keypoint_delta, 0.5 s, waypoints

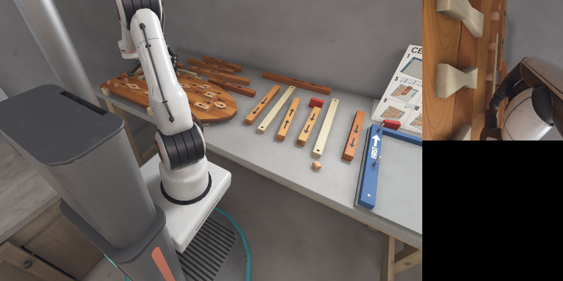R -179 500 1047, 73 67 9, -12 0 99, 1, tips 25 48 155, 26 78 158, 9 63 91, -14 59 80, -31 59 73. Base. Camera 1409, -1 69 73, 100 1 0

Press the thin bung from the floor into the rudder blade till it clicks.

R511470501475524503476524494t501508497i501492496m500501499r500501499l500500499
